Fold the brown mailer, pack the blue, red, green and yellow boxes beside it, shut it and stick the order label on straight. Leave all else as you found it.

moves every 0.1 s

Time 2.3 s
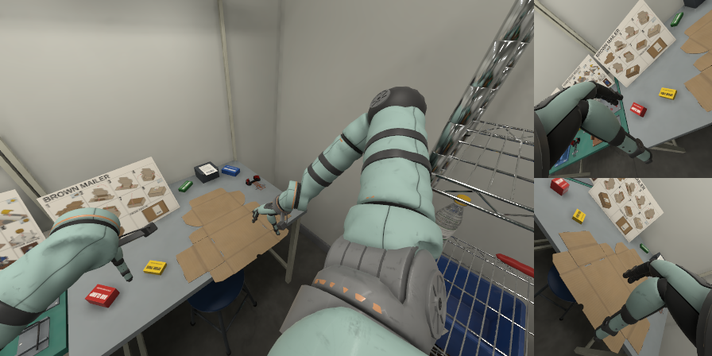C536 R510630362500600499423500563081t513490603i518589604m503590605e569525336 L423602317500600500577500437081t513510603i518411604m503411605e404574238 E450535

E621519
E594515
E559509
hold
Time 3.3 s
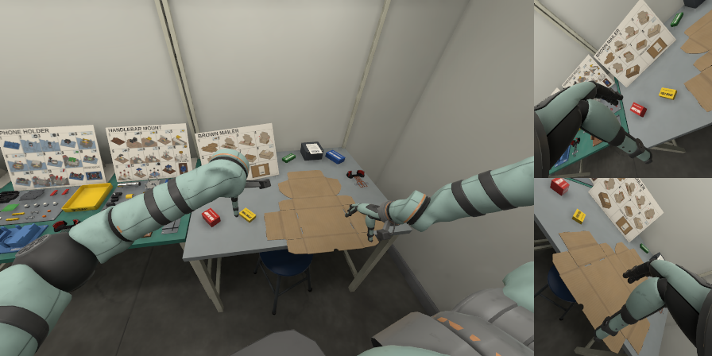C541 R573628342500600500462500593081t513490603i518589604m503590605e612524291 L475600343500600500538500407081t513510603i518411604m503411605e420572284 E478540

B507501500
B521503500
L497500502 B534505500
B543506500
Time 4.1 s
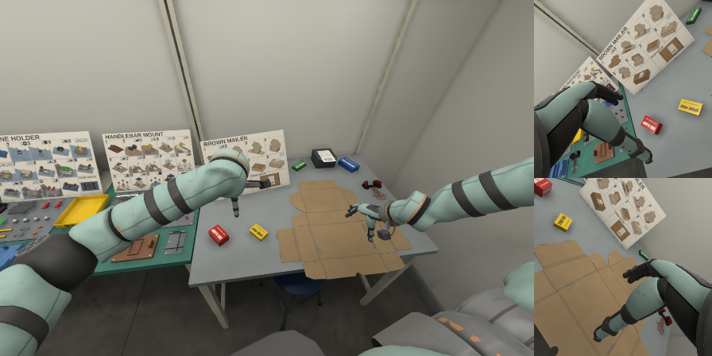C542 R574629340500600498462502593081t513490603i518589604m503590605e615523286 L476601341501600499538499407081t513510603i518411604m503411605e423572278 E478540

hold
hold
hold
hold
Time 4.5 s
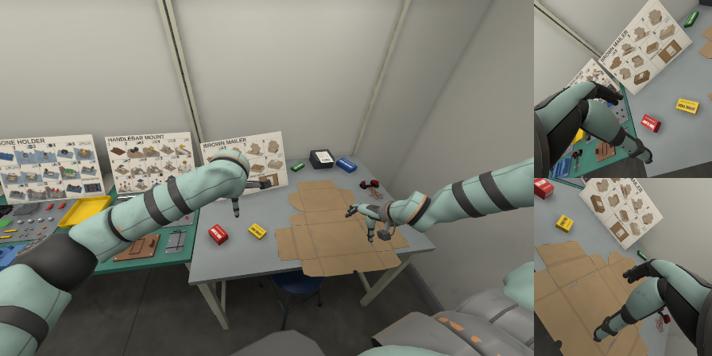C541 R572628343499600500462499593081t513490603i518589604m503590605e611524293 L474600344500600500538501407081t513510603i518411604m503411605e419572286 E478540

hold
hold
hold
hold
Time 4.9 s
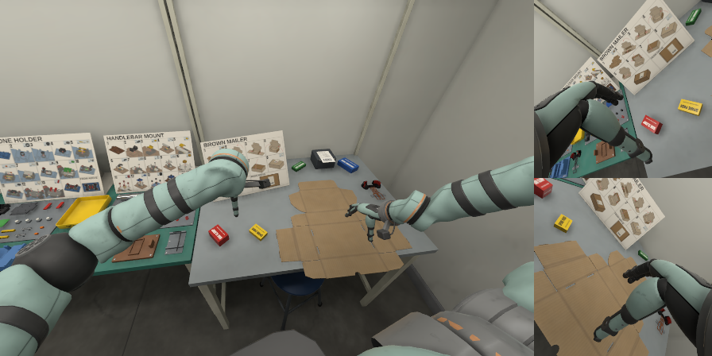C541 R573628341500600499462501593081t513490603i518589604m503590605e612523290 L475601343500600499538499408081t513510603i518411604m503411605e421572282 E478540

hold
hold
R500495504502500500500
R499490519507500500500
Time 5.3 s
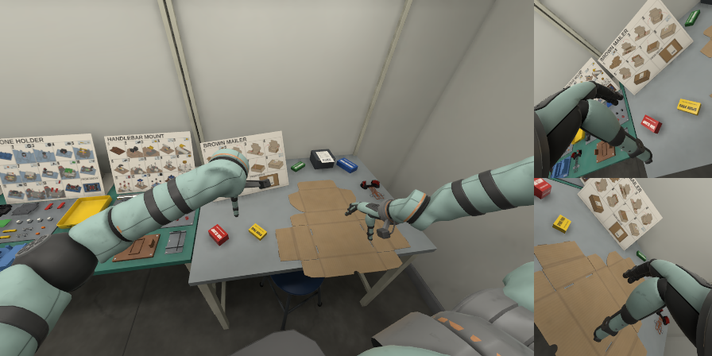C541 R573627344500600502462498592081t513490603i518589604m503590605e612524291 L474600343500600500538500407081t513510603i518411604m503411605e420572284 E478540

R500480538513501500500e511513493
R504468555520503500500
R510455568526506500500
R518442575530509500500
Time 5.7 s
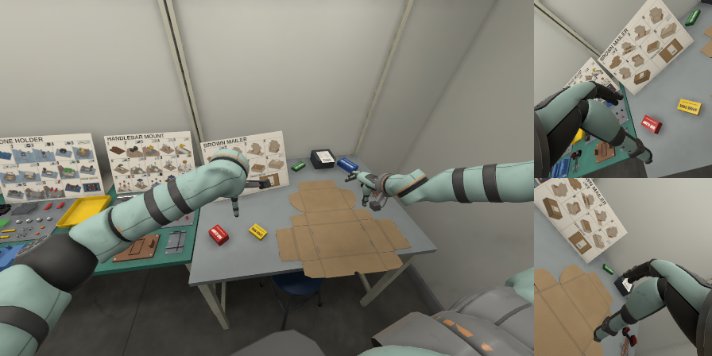C541 R576611372501594534468468589081t513490603i518589604m503590605e618533287 L475601343500600500538500407081t513510603i518411604m503411605e420572283 E478540

R527433576531513501500e513550497
R536431572528518502500e508560502
R543438563523522504500e499570510
R544455553515523507500e486575520
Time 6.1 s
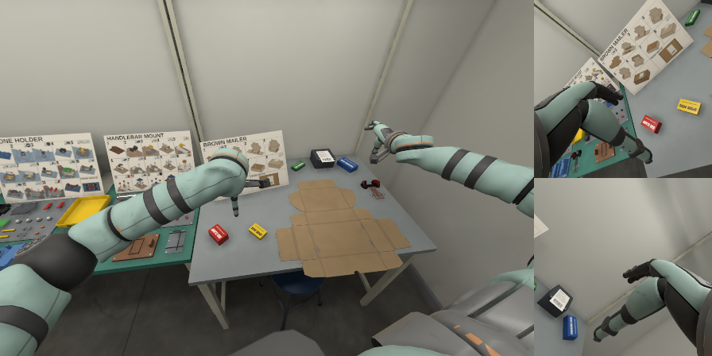C541 R593583403511577563494437577081t513490603i518589604m503590605e621555289 L474600343500600500538500407081t513510603i518411604m503411605e420572284 E478540

R538477545506520510500e471573530 L499498499
R525499539498515510500e456564540
R506513536492508507500e446548545
R483521534488499503500e439531547
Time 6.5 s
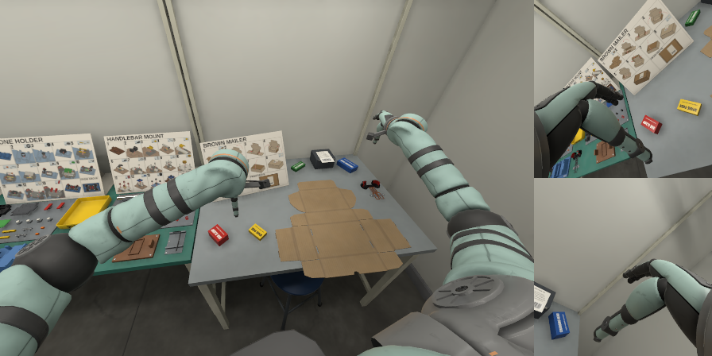C541 R602583419511581557516441580081t513490603i518589604m503590605e604581304 L474601343500600500538500407081t513510603i518411604m503411605e419572283 E478540

R459526531486490501500e436517545
R439526527486483500500e437504540
R427521520488479500500e442496533
R424514513491478500500e449491526
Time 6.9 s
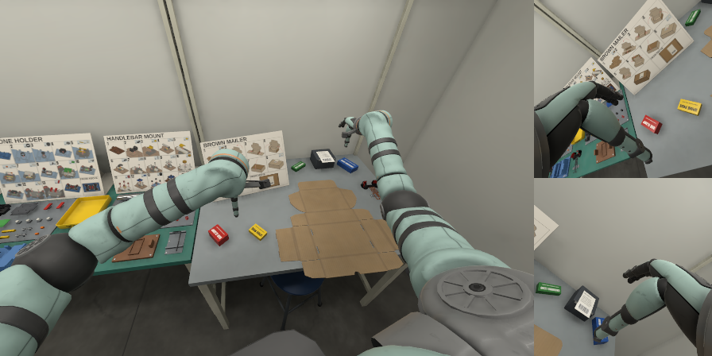C541 R578595431499592540496460592081t513490603i518589604m503590605e578584321 L475601343500600500538500407081t513510603i518411604m503411605e420572283 E478540

R433508507494481500500e459489518
R448503502497485500500e470491512
R468500499499490500500
R487498498
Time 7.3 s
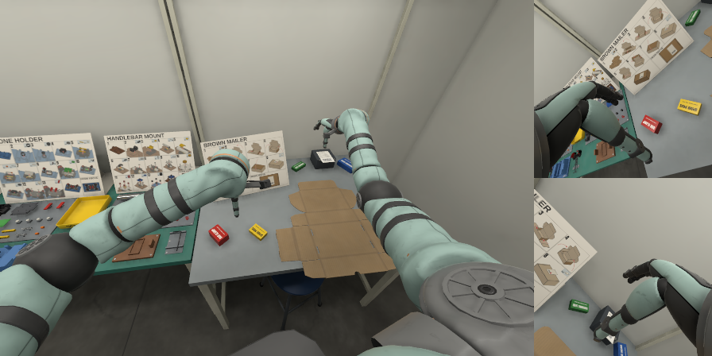C541 R555599433491594533475465590081t513490603i518589604m503590605e565581326 L475601343500600500538500407081t513510603i518411604m503411605e421572283 E478540

hold
R500497498500500500500
hold
hold
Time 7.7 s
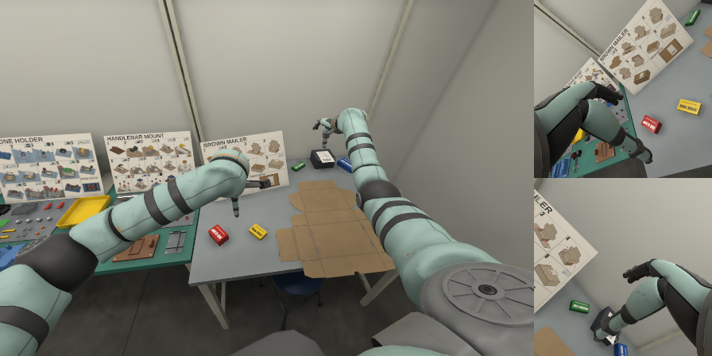C541 R555599433490594533474466590081t513490603i518589604m503590605e564581327 L475600343500600500538500407081t513510603i518411604m503411605e420572283 E478540

hold
hold
R499496497
R499496496
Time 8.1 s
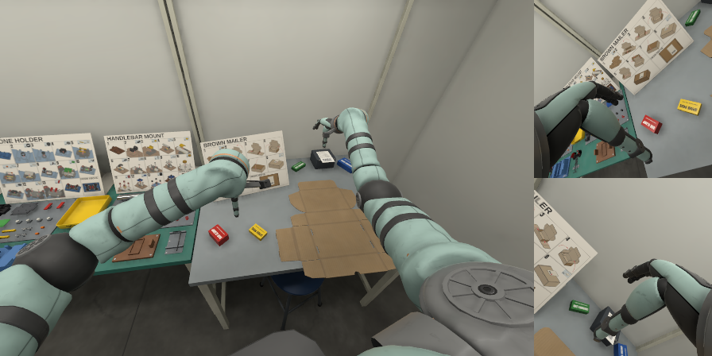C541 R555598433490594533474466590081t513490603i518589604m503590605e564581327 L475601343500600500538500407081t513510603i518411604m503411605e420572283 E478540

R499497497
hold
hold
hold
B500500495
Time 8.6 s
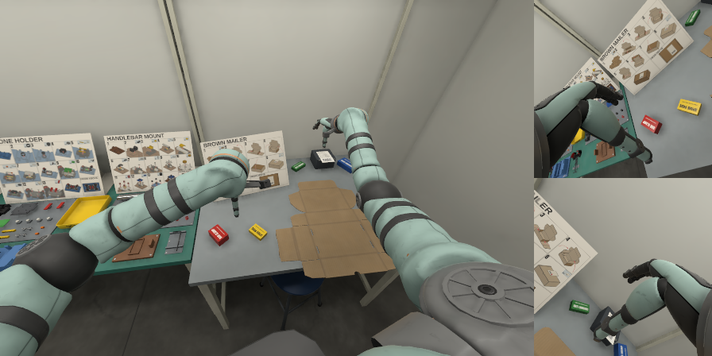C541 R554598433490594533474466590081t513490603i518589604m503590605e564581326 L475600343500600500538500407081t513510603i518411604m503411605e420572283 E478540

B500500482
B500500467
B499500453
B499500442
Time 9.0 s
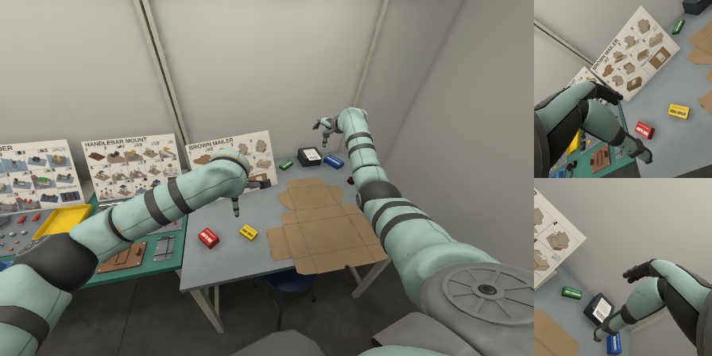C541 R555598433491594533474466590081t513490603i518589604m503590605e567581325 L475601343500600500538500407081t513510603i518411604m503411605e422572285 E478540

B499500435
B499500433
B499501434
B499501439
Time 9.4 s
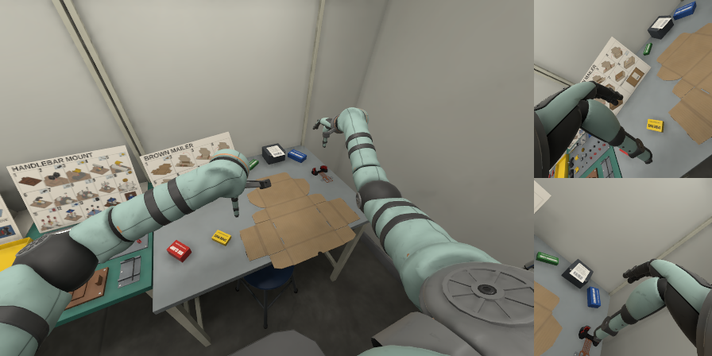C541 R554598433490594533474466590081t513490603i518589604m503590605e564581326 L475600343500600500538500407081t513510603i518411604m503411605e420572283 E478540

B499500449
B499500461
B500500476
hold
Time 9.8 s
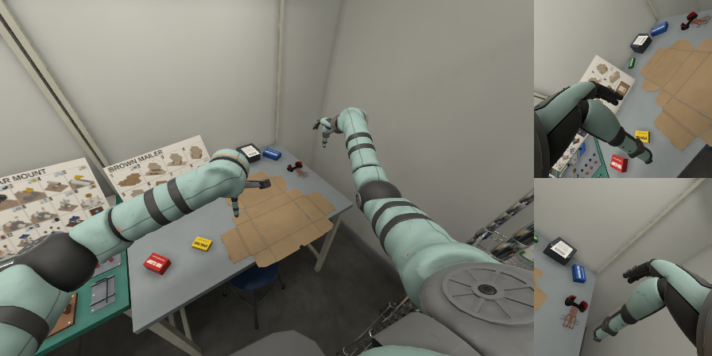C541 R554598433490594533474465590081t513490603i518589604m503590605e564581327 L475600343500600500538500407081t513510603i518411604m503411605e420572283 E478540

hold
hold
hold
hold
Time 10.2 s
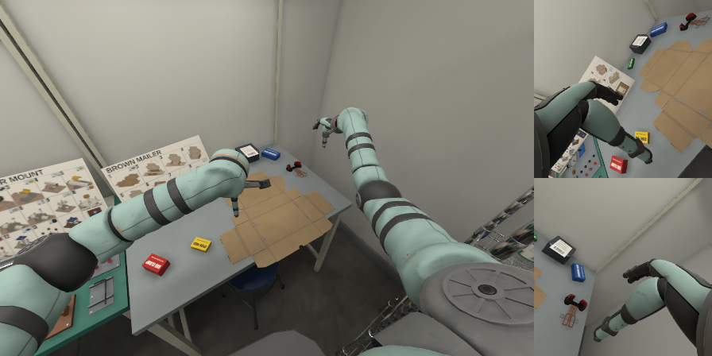C541 R554598433491594533474466590081t513490603i518589604m503590605e565581326 L475601343500600500538500407081t513510603i518411604m503411605e420572283 E478540

hold
hold
hold
hold
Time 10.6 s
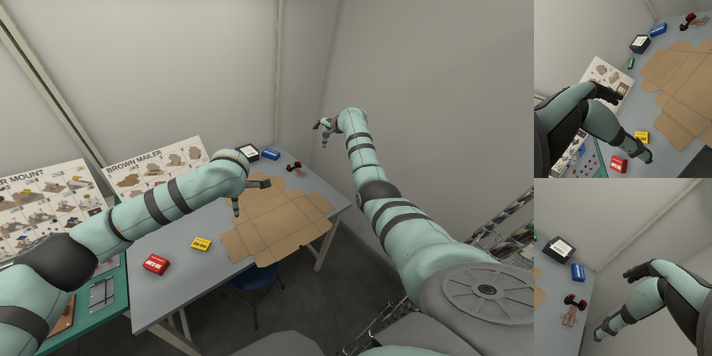C541 R554598433490594533474466590081t513490603i518589604m503590605e564581327 L475600343500600500538500407081t513510603i518411604m503411605e420572283 E478540

hold
R499500498 L499500498
R500504498e501505501 L500504498e500505501
R500509498e501511501 L500510498e500510502
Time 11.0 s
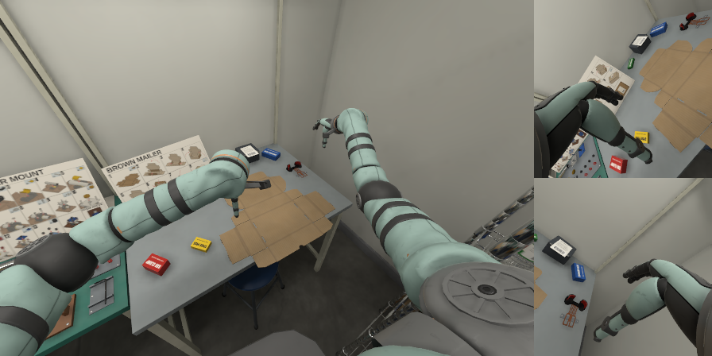C541 R555598433491594533474466590081t513490603i518589604m503590605e565581326 L475601343500600500538500407081t513510603i518411604m503411605e420572283 E478540

R499515498e501518502 L500516499e499516503
R499518499e501521502 L499518499e499519503
R499524498e501524502 L499523499e498522503
R499521498500500500500e501523501 L499522499e499520503
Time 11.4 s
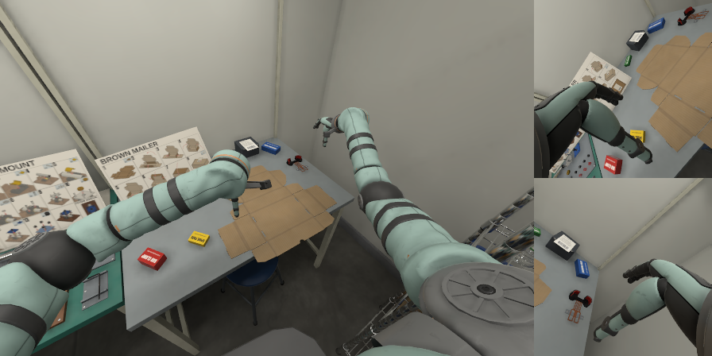C542 R555599431491594533474466590081t513490603i518589604m503590605e566583325 L476602341500600500538500407081t513510603i518411604m503411605e420572282 E478540

R499518498e501521502 L499518498e499519504
R499517498e501521502 L499517498e499519504
R500517498e501521502 L500518498e499518504
R500517498e501521503 L500518498e498517505
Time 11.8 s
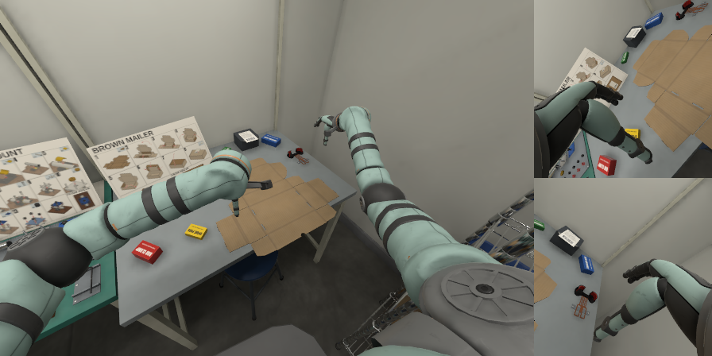C543 R556600429491594533474466590081t513490603i518589604m503590605e568585323 L476602339500600500538500407081t513510603i518411604m503411605e420572282 E478540

R499516498500500500500e501521503 L499517499499500500500e498517505
R499517498e502522503 L499517499e498518505
R499517498e502522503 L499517499e498518505
R499517498e501522503 L500517498e497518506
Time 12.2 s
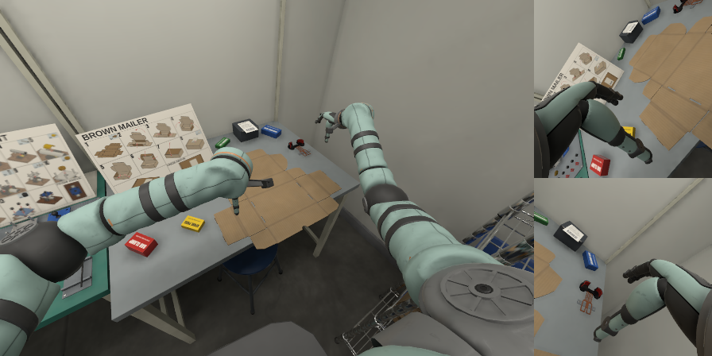C544 R558599426491594533474466590081t513490603i518589604m503590605e570587320 L478601336500600499538499407081t513510603i518411604m503411605e420571281 E478540

R499517498e501522503 L500517498e497517506
R500517498500500500500e502522503 L499517499e497517506
R500517499e502522504 L499518499e497517506
R499517499e502523504 L500518498e497516507
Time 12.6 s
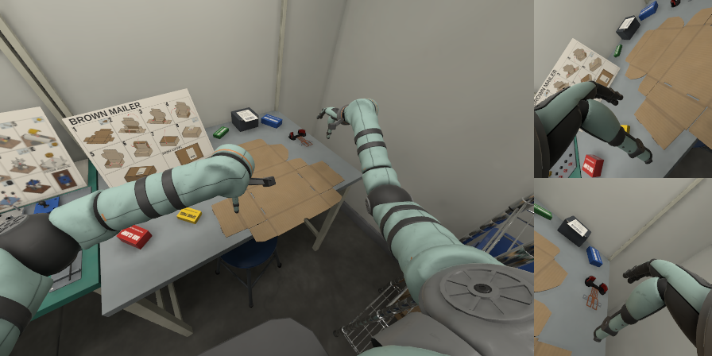C546 R560598421491594532474466591081t513490603i518589604m503590605e573586317 L480600332500600499538499407081t513510603i518411604m503411605e421567279 E478540

R499517498e502524503 L500517498e496515508
R500517498e503524503 L499518498e496515508
R500517498e503523503 L499518498e496514508
R499516498e503523504 L500516499e496512509
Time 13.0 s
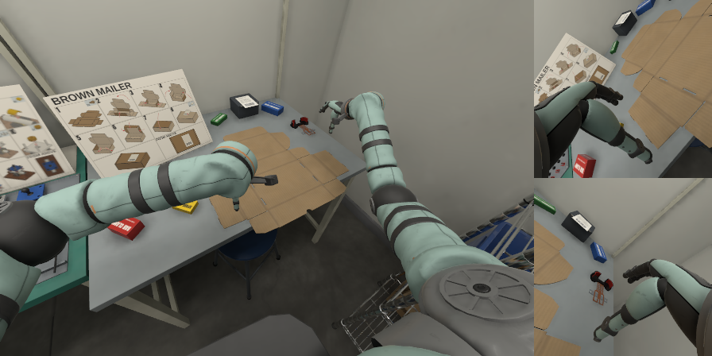C548 R562597417491594532474466591081t513490603i518589604m503590605e577589313 L481599328500600499537499407081t513510603i518411604m503411605e420564279 E478540

R499515498e505523504 L500516499e496510510
R500514498e506523504 L500515498e496507510
R500510498e506521505 L499511498e496502510
R500504498e505513504 L500505498501500500500e497495507
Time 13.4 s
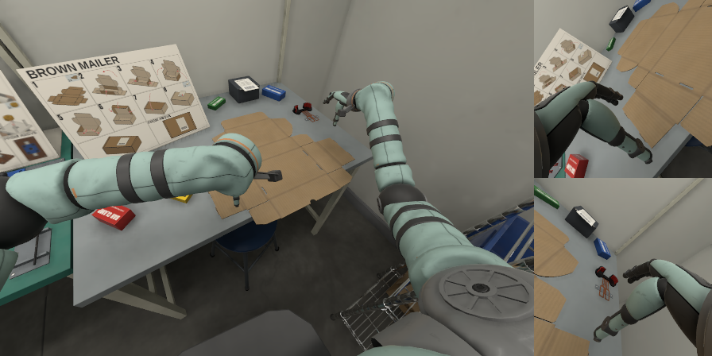C551 R565592410491594533475466591081t513490603i518589604m503590605e583586308 L484595321500600499537499407081t513510603i518411604m503411605e421554277 E478540

R499499498e504503502 Le499491503
R500496497501500501500
hold
R499500498 L499500498
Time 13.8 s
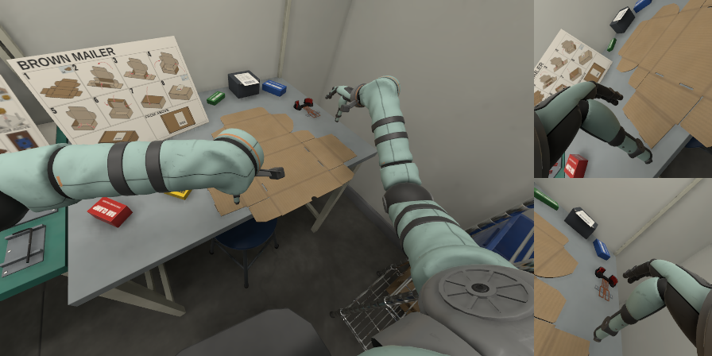C551 R565590409490594533475465590081t513490603i518589604m503590605e585586307 L485593321500600500537500407081t513510603i518411604m503411605e421549278 E478540

hold
Rt500502501i500498501m500498500 L499500500
R499500500t500507502i500495501m500497500 L497500504
R499500500t500501500i500499500m500499500 L495499510502501500500
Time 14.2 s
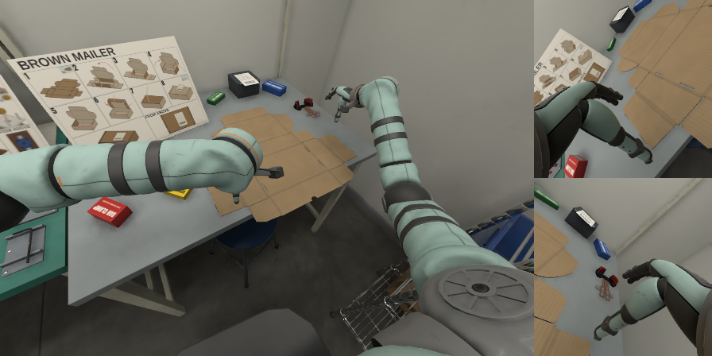C551 R565590410490594533475466591081t513492604i518586605m503588605e585586307 L484593321500600500537500407081t513510603i518411604m503411605e421550277 E478540

R498500500t500505501i500498500m500499500 L491499517503502501500
R498500500t500514502i500492502m500495500 L488499523503502501500
R498500501500500499500t500503500i500496500 L487499526504502501500
Rt500501499i500496500m500495500 L487500527505502501500
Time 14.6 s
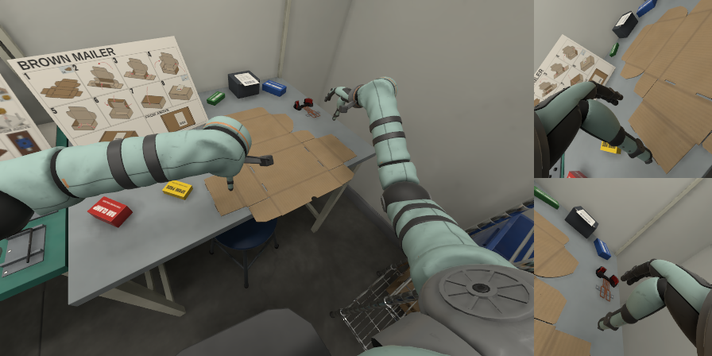C551 R565591410491594533475466591070t513501606i518581606m503585605e584585308 L480593330499600503535504406081t513510603i518411604m503411605e420553277 E478540

R499500500t500497499i500500499m500499500 L487499528505502501500
R499500500t500511501i500494501m500495500 L487499527505502501500
R499500500t500501500i500499500m500498500 L486499527505503502500
R499500500t500502500i500497500m500495500 L486499528505503502500
